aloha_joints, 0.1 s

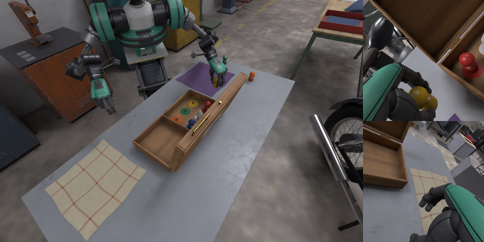R joints 24 47 -9 125 37 -85 31, 503 -265 148, 9 1 -100, 100 0 9, 50, tips 15 14 124, 24 80 125, 6 80 125, -10 40 66, -22 39 60. L joints 13 50 -8 128 24 -85 46, 482 300 102, 9 3 -100, -96 -27 -10, 24, tips 15 -21 125, 24 -59 125, 6 -61 125, -10 -43 56, -22 -42 51. Torso joints 242. Base. Camera 1156 -122 681, -63 19 -75, 34 94 -5
[0.233, 0.865, -0.144, 2.232, 0.414, -1.478, 0.809, 0.25, 0.015, -0.021, 0.125, 0.024, -0.059, 0.125, 0.006, -0.061, 0.125, -0.010, -0.043, 0.056, -0.022, -0.042, 0.051, 0.426, 0.826, -0.162, 2.178, 0.637, -1.488, 0.540, 0.53, 0.015, 0.014, 0.124, 0.024, 0.080, 0.125, 0.006, 0.080, 0.125, -0.010, 0.040, 0.066, -0.022, 0.039, 0.060, 0.242, 0.000, 0.000, 0.000]

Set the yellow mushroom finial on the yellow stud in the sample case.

[0.350, 0.778, -0.299, 2.241, 0.361, -1.530, 0.808, 0.09, 0.017, -0.040, 0.120, 0.022, -0.050, 0.122, 0.006, -0.053, 0.122, -0.010, -0.043, 0.055, -0.021, -0.042, 0.051, 0.424, 0.827, -0.160, 2.179, 0.638, -1.487, 0.540, 0.53, 0.015, 0.014, 0.124, 0.024, 0.080, 0.125, 0.006, 0.080, 0.125, -0.010, 0.040, 0.066, -0.021, 0.039, 0.060, 0.242, 0.000, 0.000, 0.000]
